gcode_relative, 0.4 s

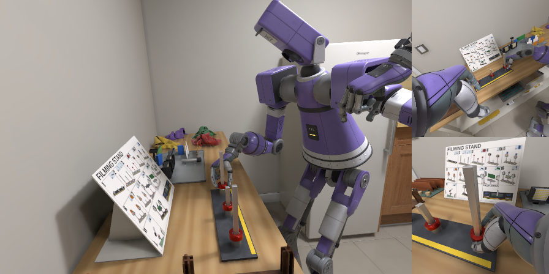R 432 -116 853, 23 54 -81, 92 -39 -1, 23, tips 15 20 124, 15 72 126, 7 45 62, -10 44 56. L 259 294 1163, -13 -22 -97, -86 50 0, 29, tips 15 -16 124, 15 -78 125, 7 -43 74, -10 -40 66. Base. Camera 858 626 1283, -43 -87 -25, -89 46 -6

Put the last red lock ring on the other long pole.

T1 G91 G1 X-0.2 Y-0.3 Z0.5 A0.3 B-0.4 C-15.5 S29.3
T1 M100 (thumb) 0.4 -5.5 0.6
T1 M100 (index) -0.3 8.4 0.4
T1 M100 (middle) 0.0 0.0 1.1
T1 M100 (ring) 0.0 -1.1 1.0
